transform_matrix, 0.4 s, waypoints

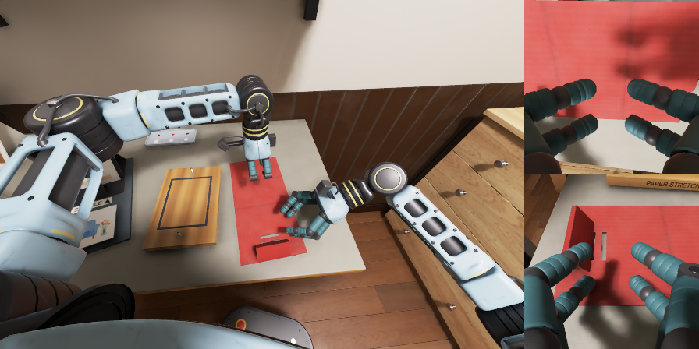R 351 -3 42, -34 76 -55, 91 41 0, 34, tips 19 -25 131, 19 25 131, -19 26 131, -19 -25 131. L 471 112 58, -5 -2 -100, 91 41 -5, 23, tips 19 20 109, 19 -19 109, -19 -20 109, -19 20 109. Base. Head 13 50. Camera 129 18 469, 63 15 -76, 23 -97 0
right matrix: -0.229 0.911 -0.344 0.351 0.497 0.413 0.763 -0.003 0.837 0.003 -0.547 0.042; gripper: 0.034; thumb: 0.019 -0.025 0.131; index: 0.019 0.025 0.131; middle: -0.019 0.026 0.131; ring: -0.019 -0.025 0.131
left matrix: -0.411 0.910 -0.048 0.471 0.912 0.410 -0.024 0.112 -0.002 -0.054 -0.999 0.058; gripper: 0.023; thumb: 0.019 0.020 0.109; index: 0.019 -0.019 0.109; middle: -0.019 -0.020 0.109; ring: -0.019 0.020 0.109
base: 0.000 0.000 0.000
head: 0.231 0.867

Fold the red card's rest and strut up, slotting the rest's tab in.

right matrix: -0.228 0.911 -0.344 0.348 0.496 0.413 0.764 0.002 0.838 0.004 -0.546 0.036; gripper: 0.035; middle: -0.019 0.025 0.131; ring: -0.019 -0.025 0.132
left matrix: -0.411 0.906 -0.103 0.547 0.912 0.408 -0.048 0.147 -0.001 -0.114 -0.993 0.047; thumb: 0.019 0.019 0.110; index: 0.019 -0.020 0.108; middle: -0.019 -0.019 0.109; ring: -0.019 0.019 0.109
